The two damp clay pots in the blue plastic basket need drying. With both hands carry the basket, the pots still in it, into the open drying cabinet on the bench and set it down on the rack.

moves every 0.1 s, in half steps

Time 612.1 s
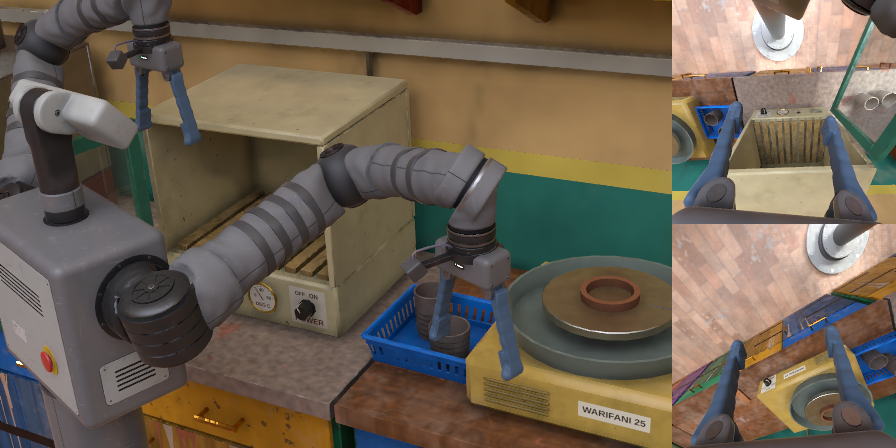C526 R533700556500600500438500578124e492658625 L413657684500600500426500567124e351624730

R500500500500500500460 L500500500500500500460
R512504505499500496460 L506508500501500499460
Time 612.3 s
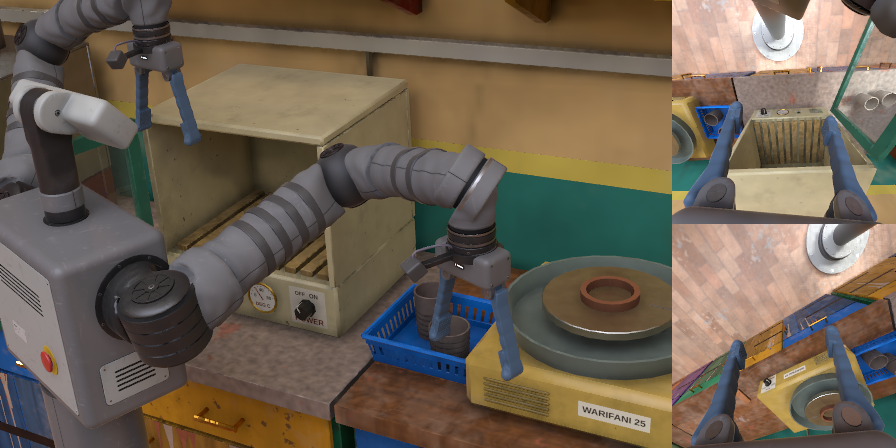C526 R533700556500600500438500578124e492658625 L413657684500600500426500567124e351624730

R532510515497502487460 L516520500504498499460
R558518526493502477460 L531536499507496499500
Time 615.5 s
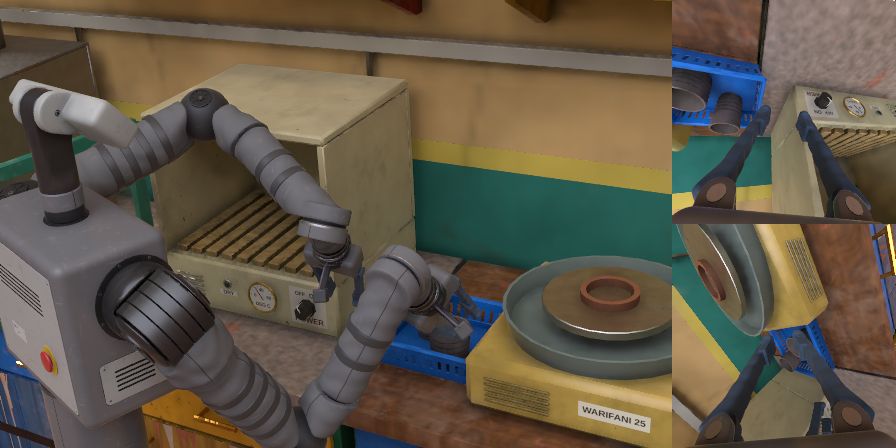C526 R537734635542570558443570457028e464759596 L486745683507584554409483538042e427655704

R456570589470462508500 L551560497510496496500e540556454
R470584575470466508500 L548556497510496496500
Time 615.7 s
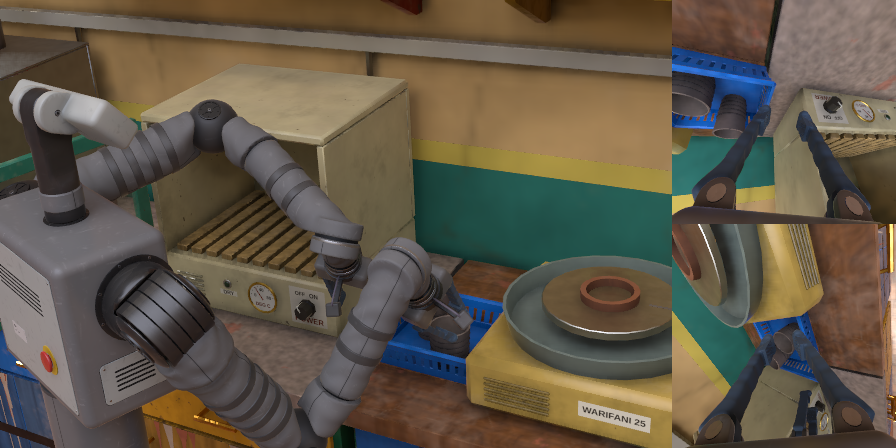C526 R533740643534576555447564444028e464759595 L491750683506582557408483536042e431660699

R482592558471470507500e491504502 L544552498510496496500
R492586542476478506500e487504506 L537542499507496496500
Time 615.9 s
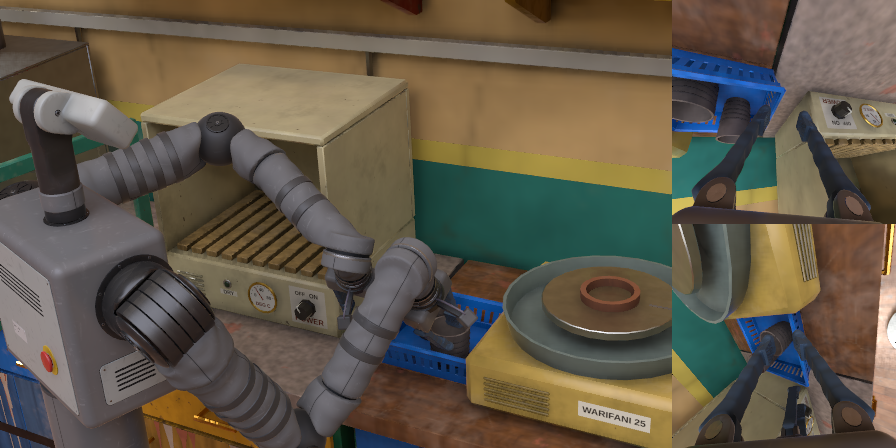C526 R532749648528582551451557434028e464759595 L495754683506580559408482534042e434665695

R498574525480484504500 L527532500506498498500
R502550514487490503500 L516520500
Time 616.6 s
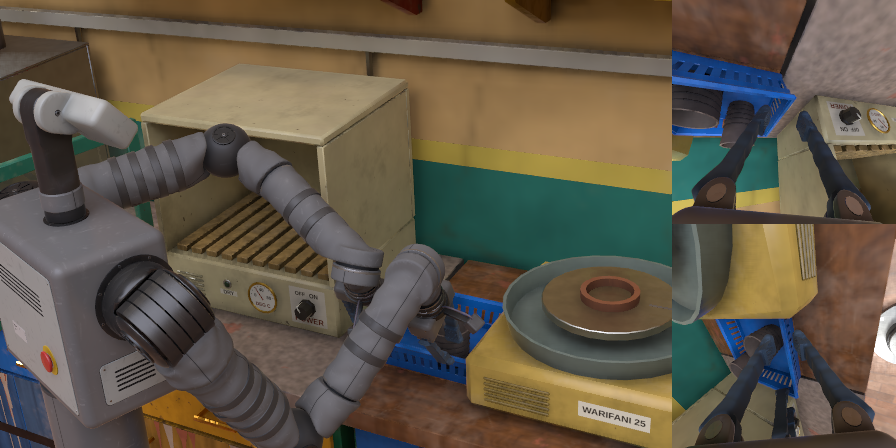C526 R532757651523586546454551427028e463759596 L497758683506579561407483532042e437669691

R516542518500500497500 L505538527
R518562529 L509558537
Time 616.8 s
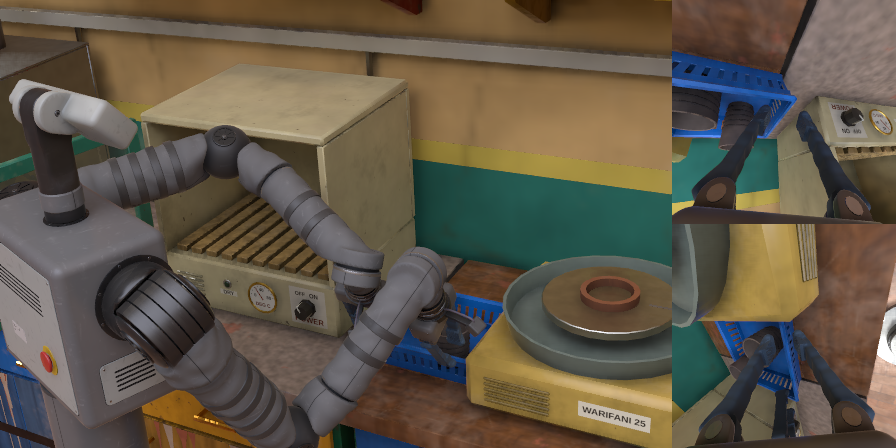C526 R533760652524586546455551427028e460759599 L498760685506579561407483532042e436671692

R515566529 L512560535
R511554522 L510548526
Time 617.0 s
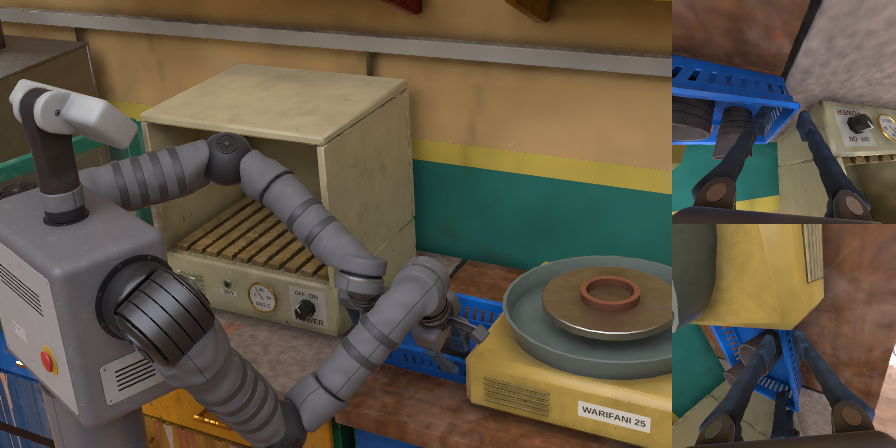C526 R535766654524586546455552427028e455759603 L499766688506579561407482532042e437675693

R508538515 L509534516
R504520507 L505518509
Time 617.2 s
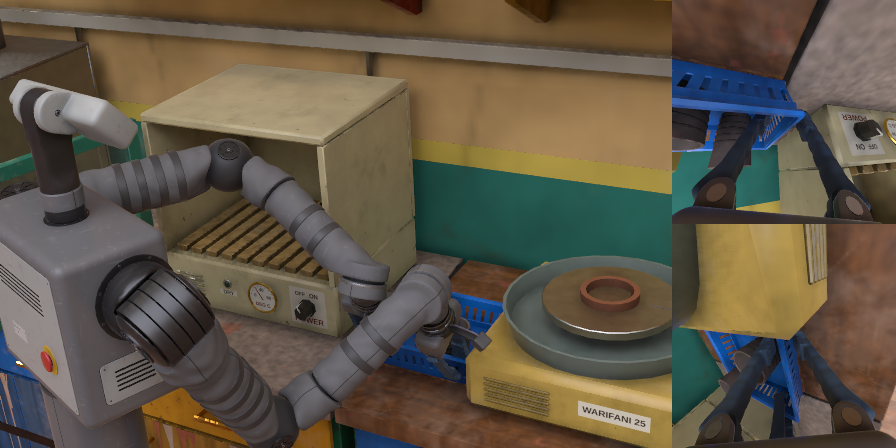C526 R535769656524586546455552427028e453759606 L500769690506579561407482532042e437677693

hold
hold
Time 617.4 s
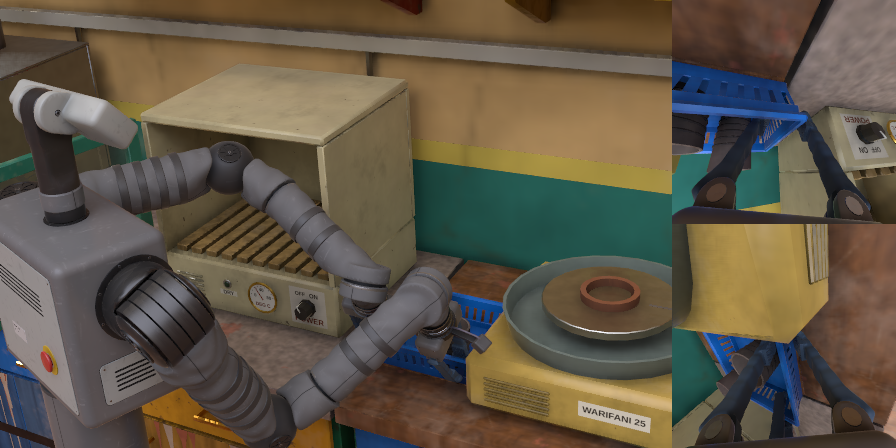C526 R536771656524585546455552427028e452759606 L500770690506579561407483532042e437678693

R500500500500502500472 L500500500501502499460
L500500500500502500460
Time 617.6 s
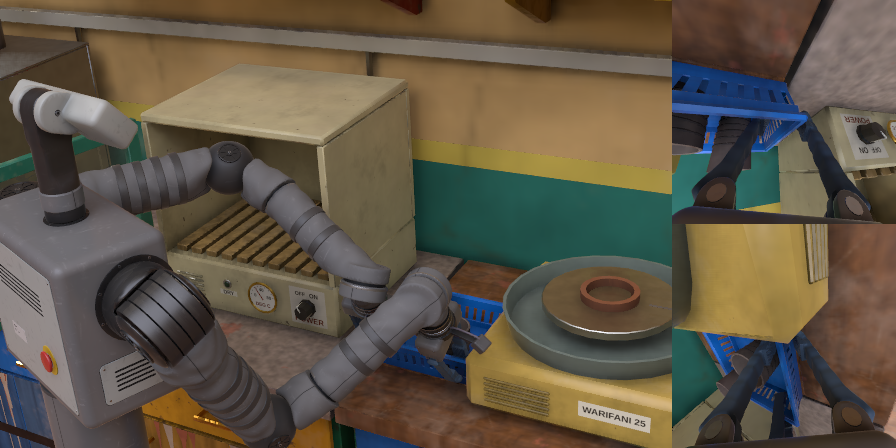C526 R536771656524585546455552427028e452759606 L500770690507579561407483533042e437678693

L500500500500500500460
hold
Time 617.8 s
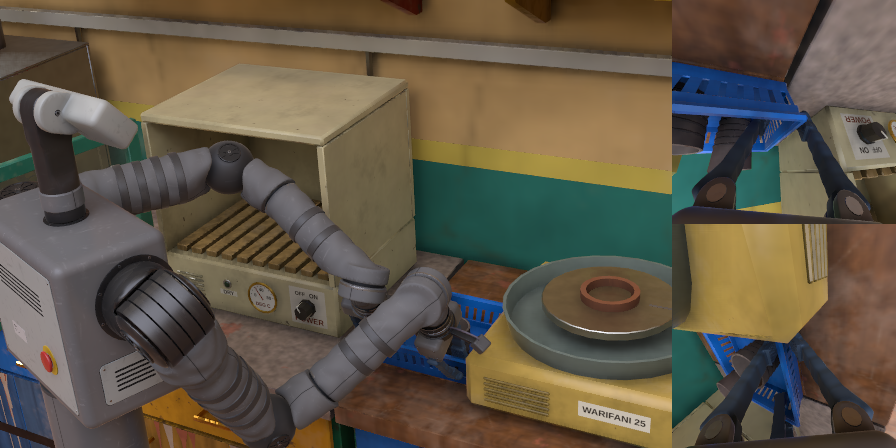C526 R536771656525586546454552428017e451759606 L500770690507579561407483533041e437678693

L499500499500500500467
hold
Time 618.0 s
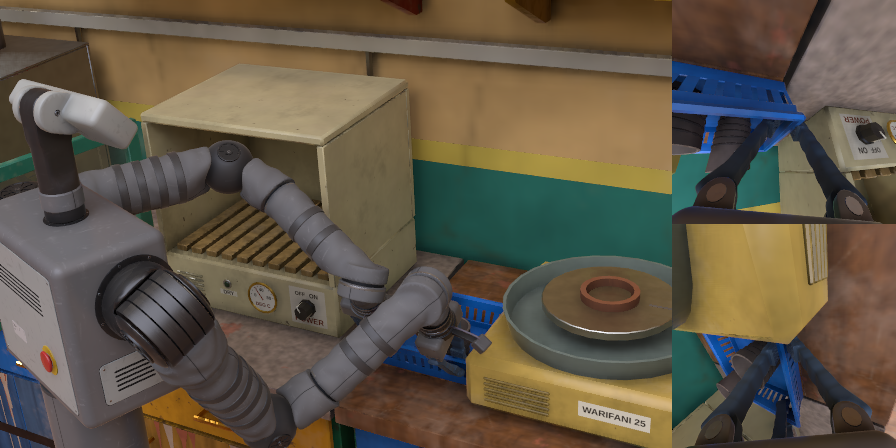C526 R536771656524586545454551427004e452759606 L500770690507579561407483533009e436678694

R497496503 L503498500
R496484501 L501486501
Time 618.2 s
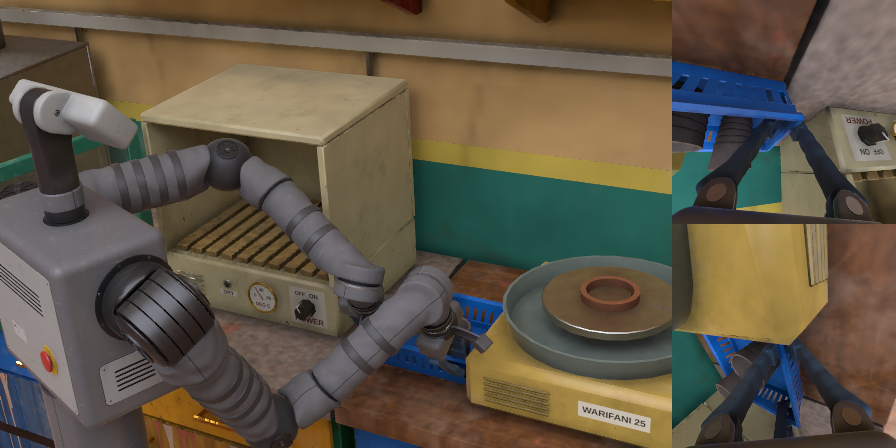C526 R536771656524586545454551427004e453758606 L500770690510580560408485535007e436677695

R494468500 L499470499
R488446492e524502479 L493450493
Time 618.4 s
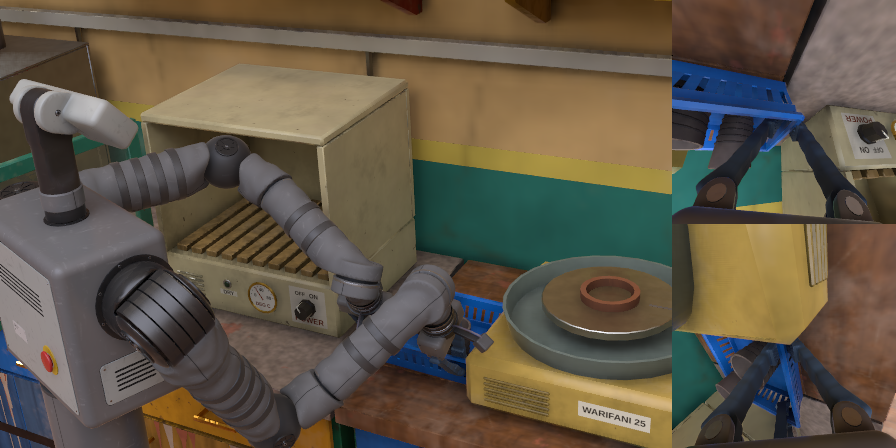C526 R536770656522586545454550427004e454758606 L500768690511580559408486536005e435676696

R482434486 L487442488
R482448489 L488456489
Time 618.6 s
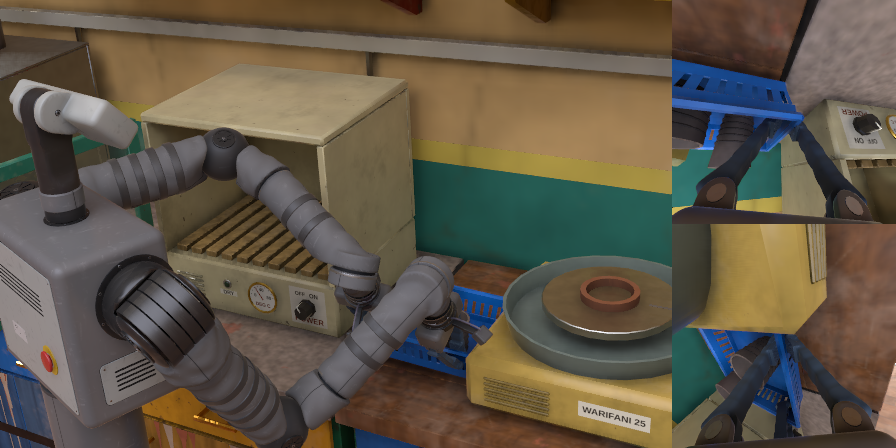C526 R535766655522587545454550427004e458758603 L499765689511580559408487536005e434672697

R489468496
hold
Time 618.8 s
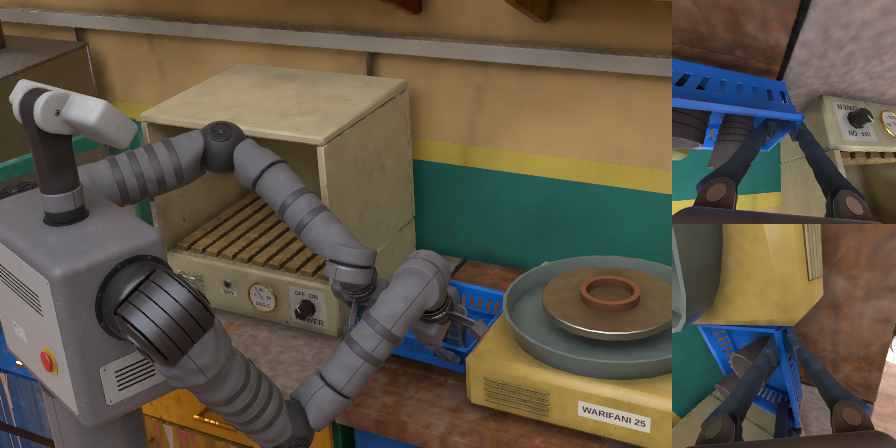C526 R534762654523586545453550427004e459759601 L498760687512580559408487536005e434669697

hold
L499500501
R494492500 L497500500
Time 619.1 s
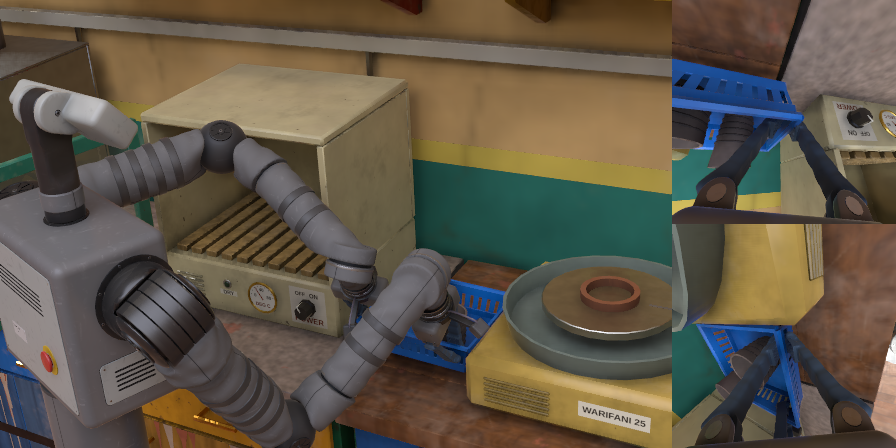C526 R534762654522587545454550427004e460758601 L498760687512580559408487536005e434669697

R486492491502498496500 L489500488507490507500e513508475
R480490478 L480500475
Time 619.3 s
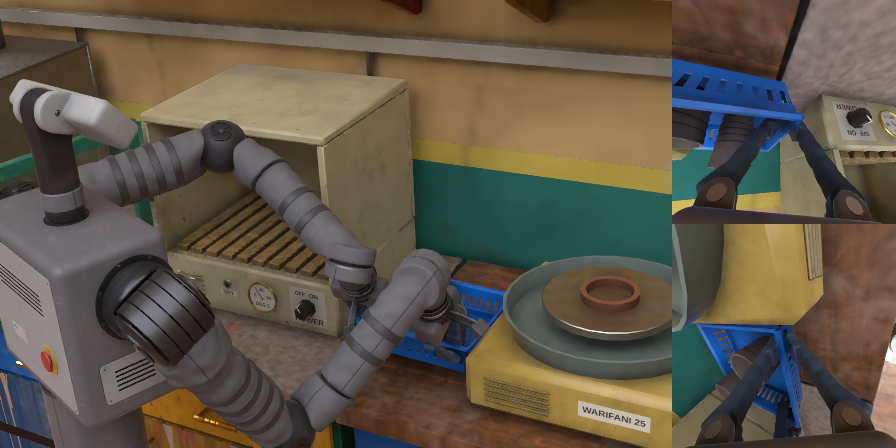C526 R534762653522587545454550427004e460759600 L497760687511580559408487536005e434669697

R467490460503496495500 L465498454507488507500
R457490445503494495500 L453498438505486509500
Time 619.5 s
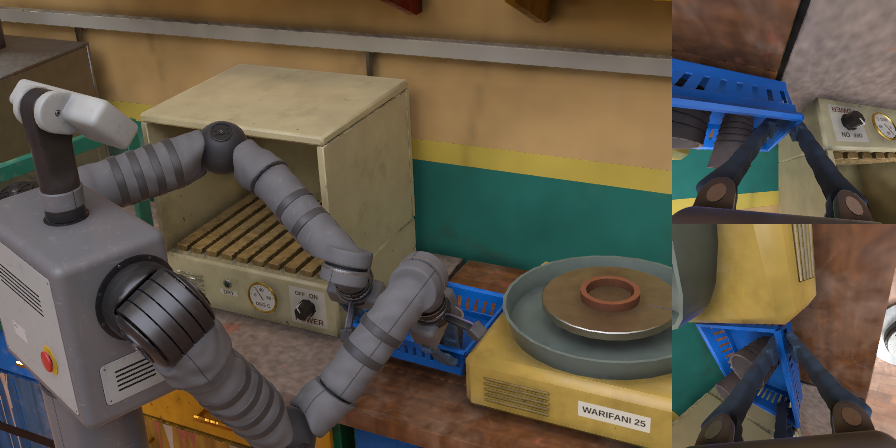C526 R532761650522587545455550426004e459760597 L495760683511580559407487535005e434669696

R443490430502492496500 L437498417505484509500
R434488419502490496500 L425498406504480507500
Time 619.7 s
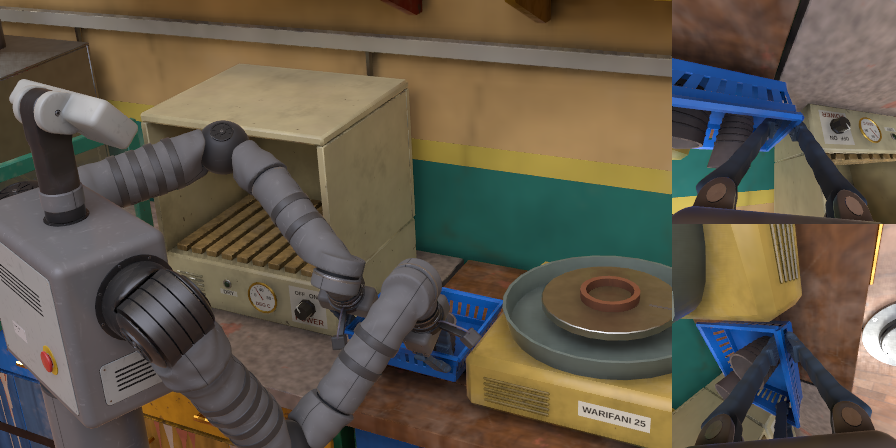C526 R528761644521586546456550425004e459763590 L490760677510580559406487533005e436668694

R425488422502486496500 L413498401505478509500e524502439
R419488427502482496500 L405498405504476510500
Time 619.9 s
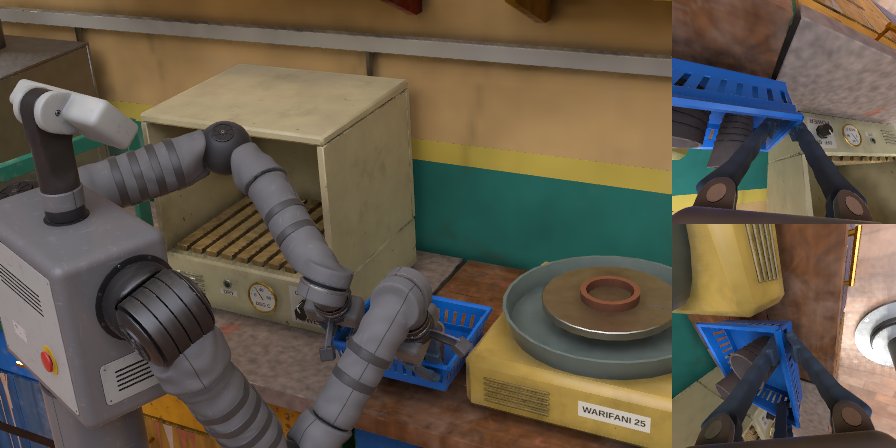C526 R522761637519586547459550424004e459766580 L483759668508580560405487529005e437667690

R414488442502478496500 L396498413504470510500
R409488458503474497500 L389498422504466510500
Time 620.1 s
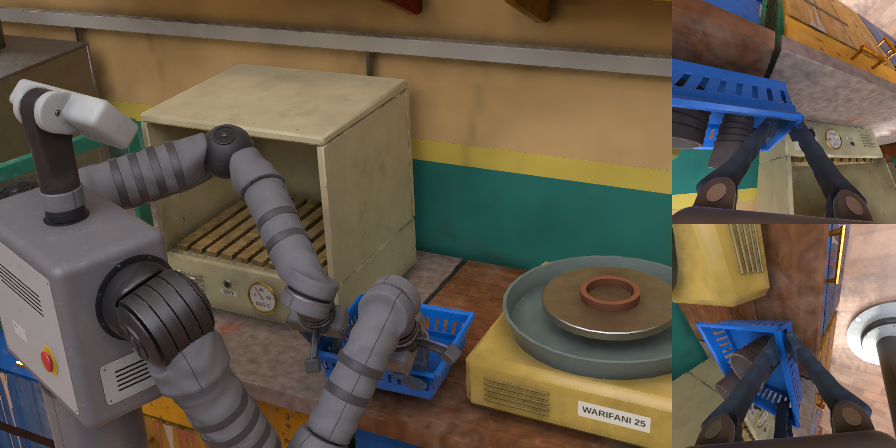C526 R515760631517587547464550421004e458767571 L474759660504580560404487523005e438668686

R405488477503470497500 L381496432504460510500
R401488494503464497500 L376496441504456510500e510526475
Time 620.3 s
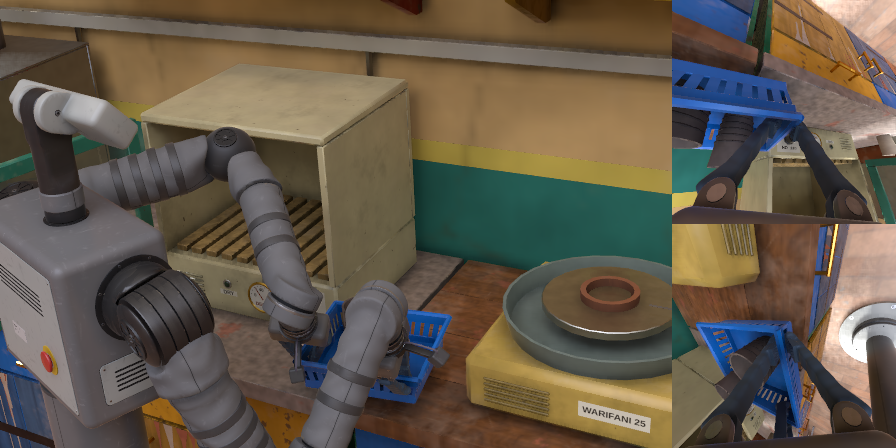C526 R507760629512587549471550418004e458768563 L464759653499580560402488515005e439668684

R397486511503460497500 L373494450502452511500e508536491
R395484526503456497500 L371492457502448511500e504544502
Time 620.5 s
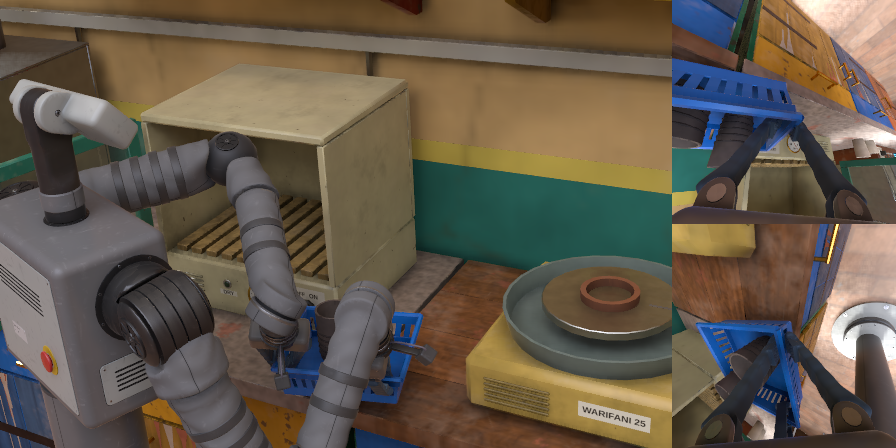C526 R499759629507587549481550415004e458767558 L454758648492580559401488503005e440671683

R391484540504454499500 L373492468502446511500e499548517
R389484553506454498500 L375490480501446510500e494556529
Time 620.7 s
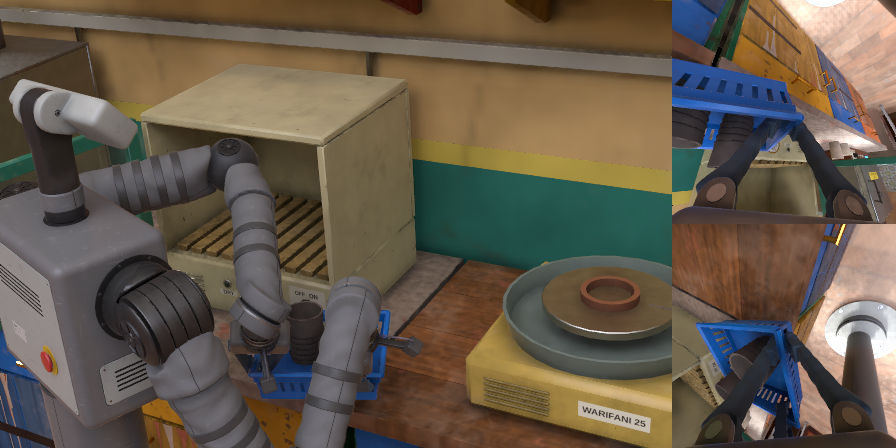C526 R492759631501587549490549414004e460766556 L445758646486580558401487493005e440674684

R384482565506456498500 L377490494501448510500
R382480572506460498500 L378488507499452511500
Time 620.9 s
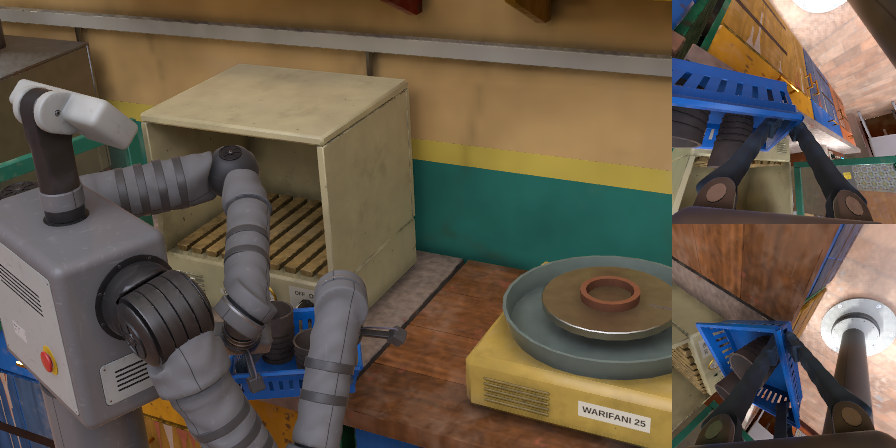C526 R481758637493587549504549413004e461766558 L432757644476580554404488477005e439679687

R383476576507466499500 L384484520499458511500
R383468576507470499500 L388476530499464511500
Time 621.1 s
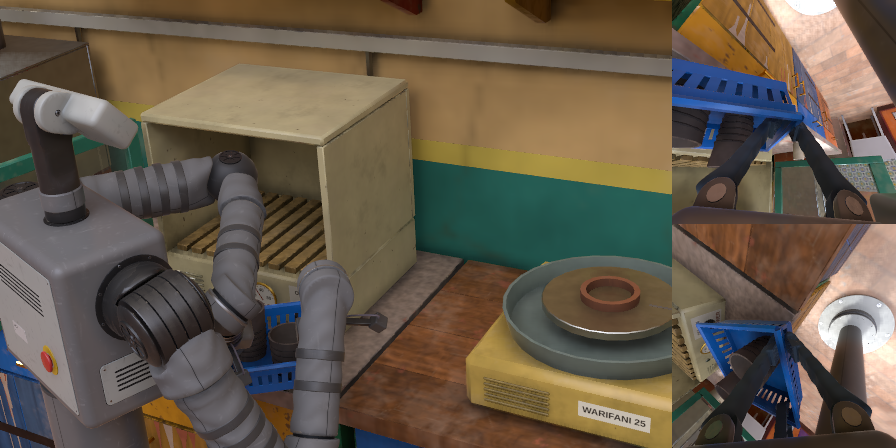C526 R473757642489587548512549414003e464765563 L424756644472581552406488468005e437683693

R388456575507478499500 L393464542499470511500
R395444571506484500500 L399452549499476511500e460506578
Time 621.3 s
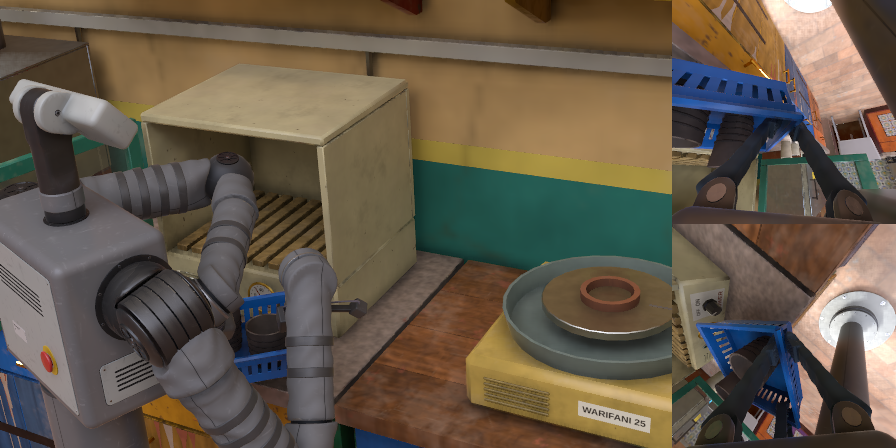C526 R462754650485587547520549415003e467764570 L412753648467581549410488459005e434686698

R411436565506490500500 L416444553
R427434556 L432442552
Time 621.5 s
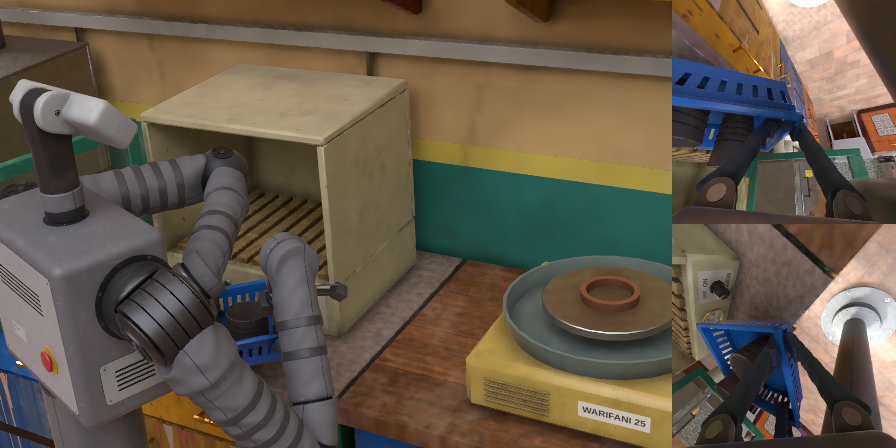C526 R453749657483587546523549416004e472760578 L404748652465581548411488456005e431684704

R449442545 L453450547
R465454533507500499500 L468462539499494511500
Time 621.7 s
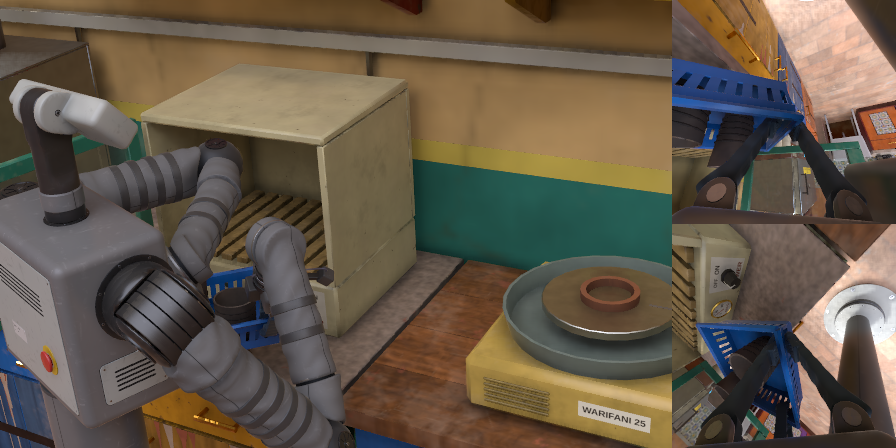C526 R449744661483587546524549416004e476755585 L400743657465581548411487456005e429681708

R481470517 L483478526
R490482506
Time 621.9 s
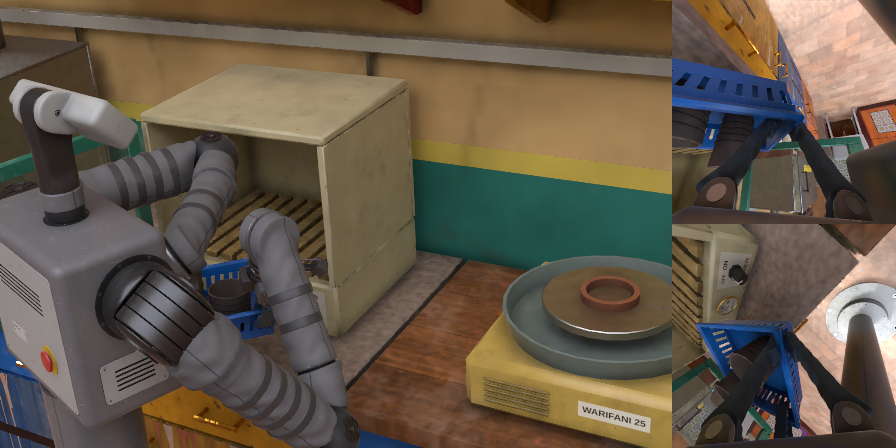C526 R447742663483587546523549416004e478753589 L398741659465580548411487456005e427679711

R494488500506500500500
R496492498 L499500501
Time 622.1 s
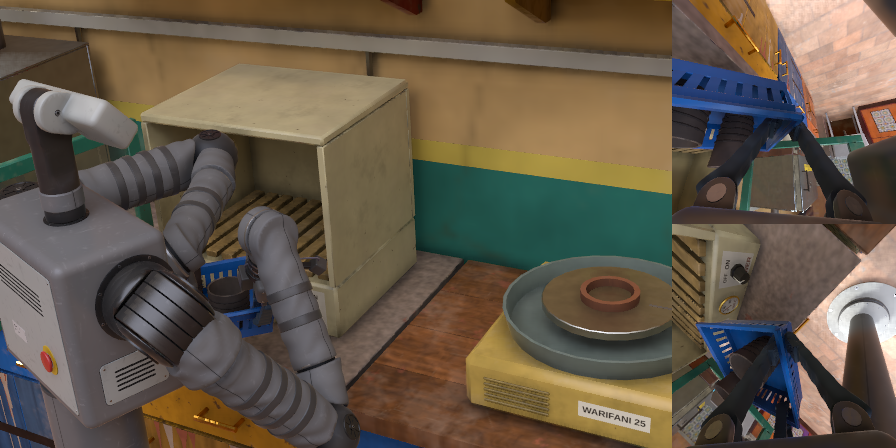C526 R447741664483587547523549416004e478753589 L398740660465580548411487456005e427679711

hold
hold
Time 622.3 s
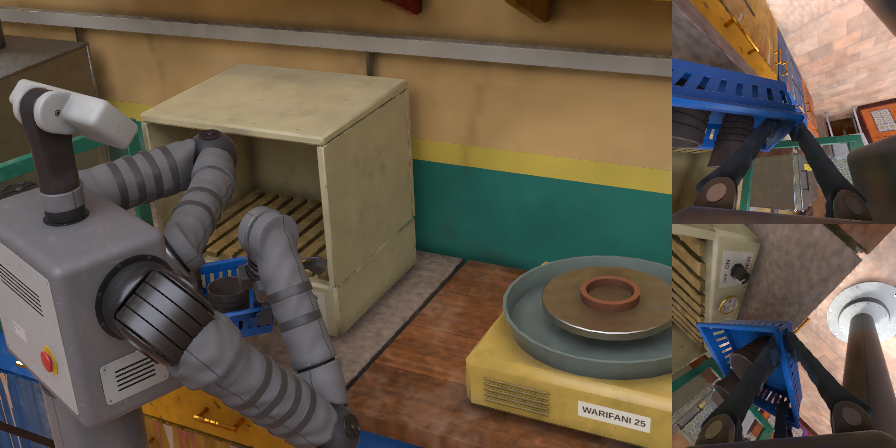C526 R447741664482587546523550416004e478753589 L397740660465580548411487456005e427679711

Le491482511
Le493448507
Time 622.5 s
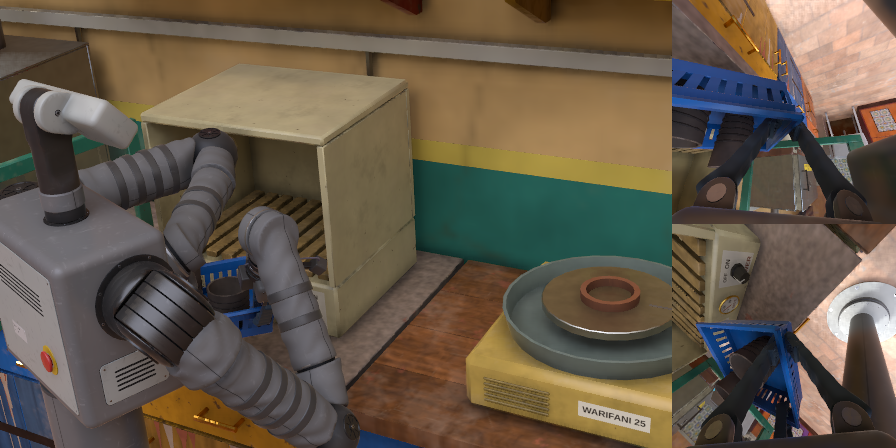C526 R447741664482587546523550416004e478753589 L397740660465580548411487456005e427678711

Le493420498
Le492406491
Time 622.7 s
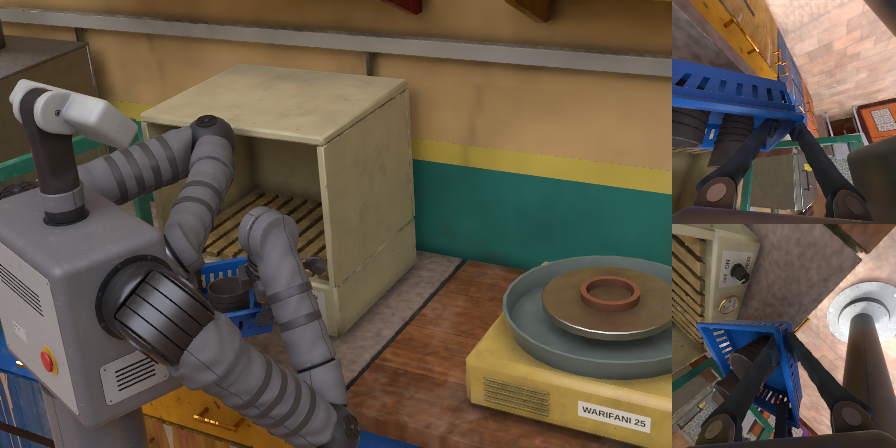C526 R447742664482587547523550416004e478753589 L397740660465580548411487457005e427671710

Le490398482
Le487394474
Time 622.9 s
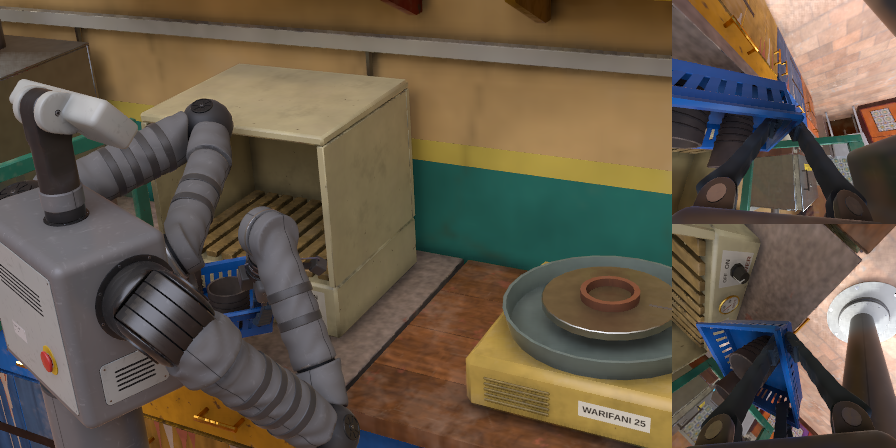C526 R447742664482587547523550416004e478753589 L397740660465580548411487457005e427662707

Le485392465
Le482392455
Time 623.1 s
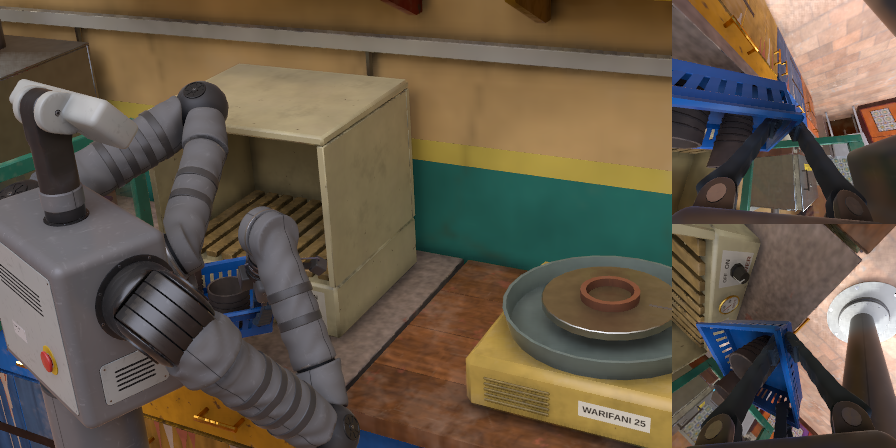C526 R447742664482587546523550416004e478753589 L397740660465580548411487457005e426652703

Le479392446
Le476396436
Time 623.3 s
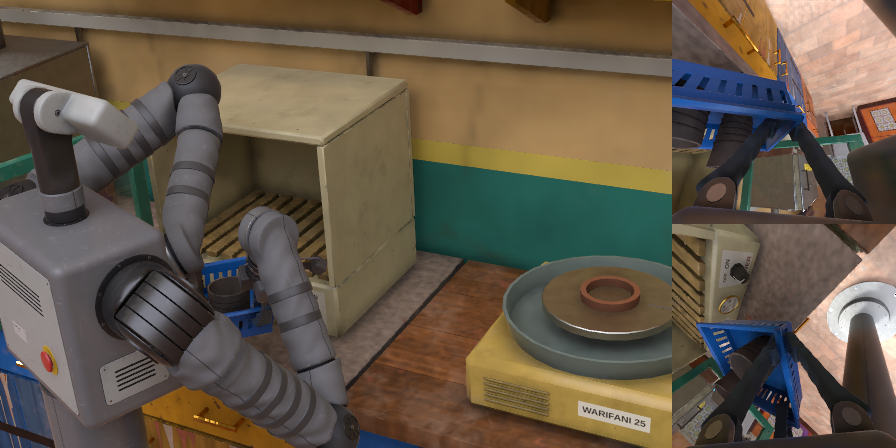C526 R447742664482587546523550416004e478753589 L397740660465580548411487457005e425642698

Le473400428
Le471408419
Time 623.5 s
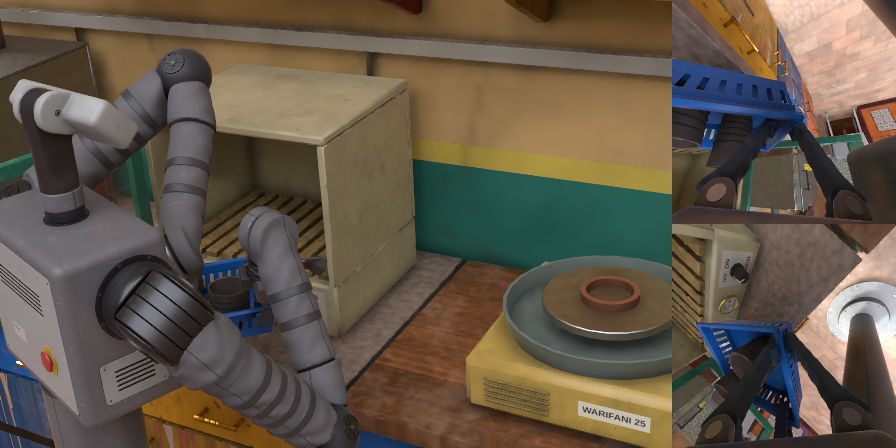C526 R447742664482587546523550416004e478753589 L397740660464580548411487457005e423632691

Le469414410
Le466424404
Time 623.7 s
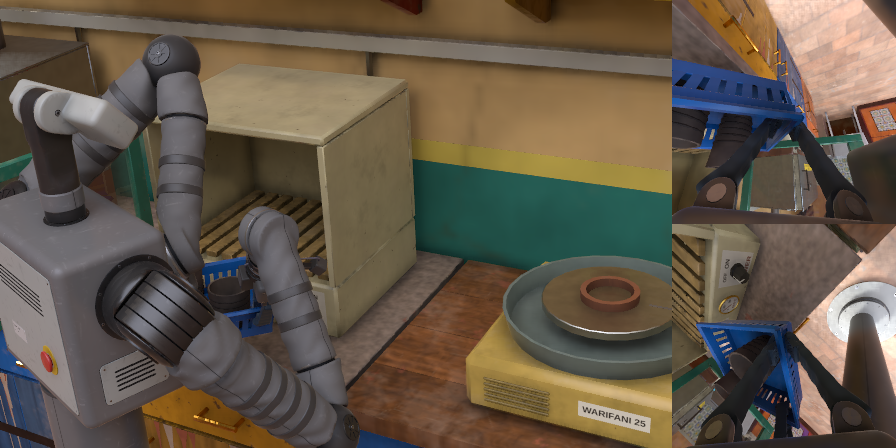C526 R447742664482587546523550416004e478753589 L397740660464580548411487457005e420624682

Le470440415
Le482468449
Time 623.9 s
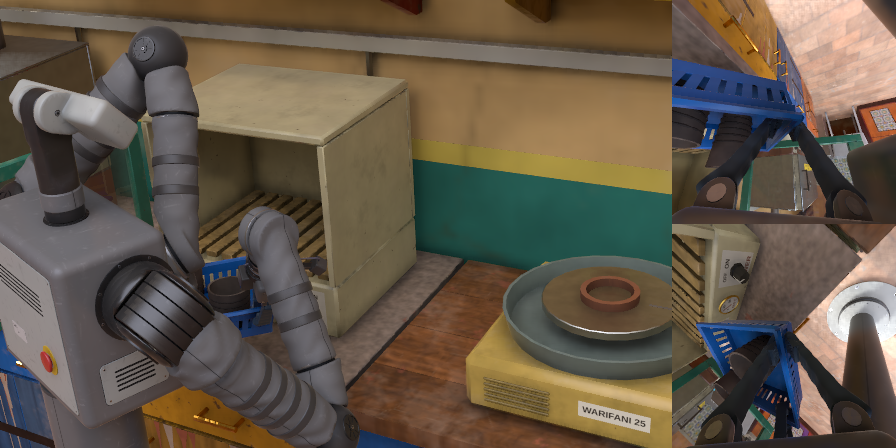C526 R447742664482587546523550416004e478753589 L397740660464580548411487457005e416617673

Le494490481
Le499500496
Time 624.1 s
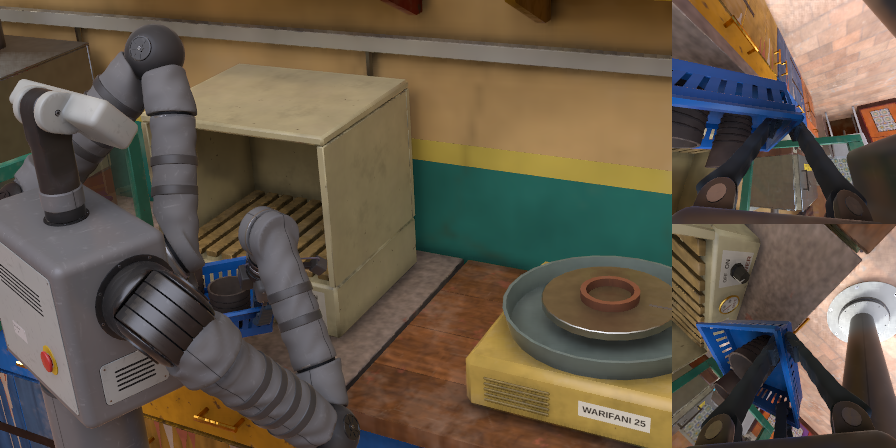C526 R447741664482587546523550416004e478753589 L397740660465580548411487456005e416616671

hold
hold
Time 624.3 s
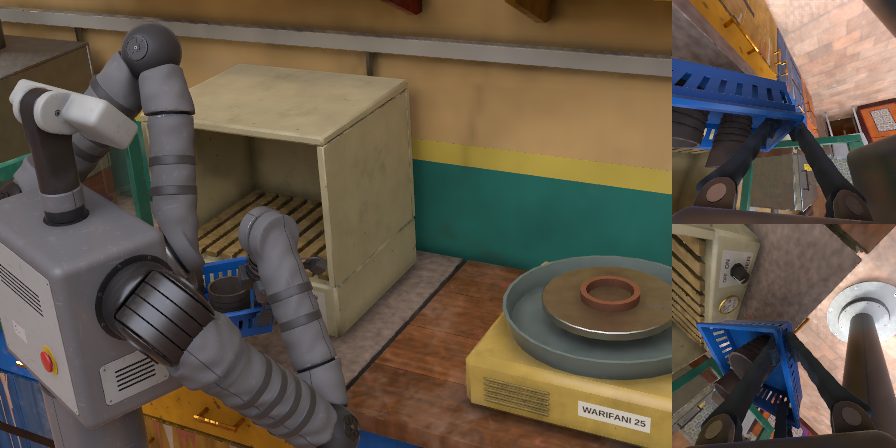C526 R447741664482587546523550416004e478753589 L397740660465580548411487456005e415615669

R496490498 L498500504
R493482507504502499500 L496492514
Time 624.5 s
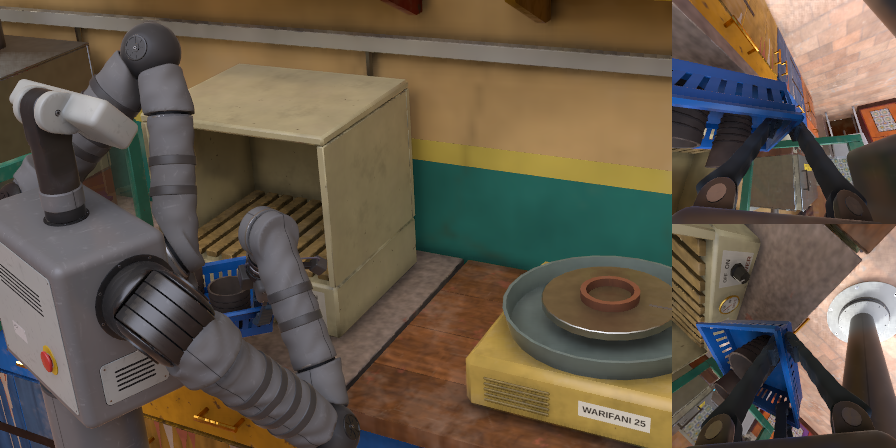C526 R447741664482587546523550416004e478753590 L397740660465580548411487457005e415615668

R490472516504504499500 L493482525498494510500
R491460532504506499500 L494470545498498510500
